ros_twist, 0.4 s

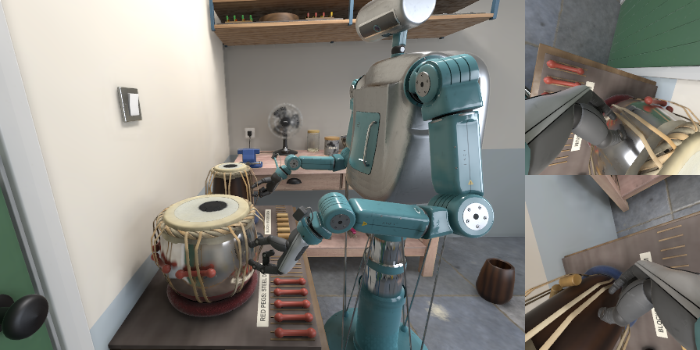R 506 -261 137, 90 39 -17, -1 -37 -93, 19, tips 15 24 124, 16 72 126, 6 44 74. L 484 312 177, 89 -44 -13, -3 -34 94, 13, tips 15 -28 125, 14 -70 127, 7 -43 74. Base. Camera 449 853 526, 1 -96 -27, -100 -1 -3

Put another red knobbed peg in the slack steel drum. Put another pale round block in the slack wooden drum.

right_twist: {linear: {x: -0.101, y: 0.012, z: -0.003}, angular: {x: -0.31, y: 0.21, z: 0.14}}
right_gripper: {position: 0.019}
right_thumb: {thumb_x: 0.000, thumb_y: 0.000, thumb_z: 0.000}
right_index: {index_x: -0.002, index_y: -0.001, index_z: 0.000}
right_middle: {middle_x: 0.000, middle_y: 0.000, middle_z: 0.000}
left_twist: {linear: {x: -0.100, y: -0.015, z: -0.003}, angular: {x: 0.32, y: 0.19, z: -0.12}}
left_gripper: {position: 0.011}
left_thumb: {thumb_x: 0.000, thumb_y: 0.000, thumb_z: 0.000}
left_index: {index_x: 0.003, index_y: 0.010, index_z: -0.003}
left_middle: {middle_x: 0.000, middle_y: 0.000, middle_z: 0.000}
cmd_vel: {linear: {x: 0.000, y: 0.000}, angular: {z: 0.000}}
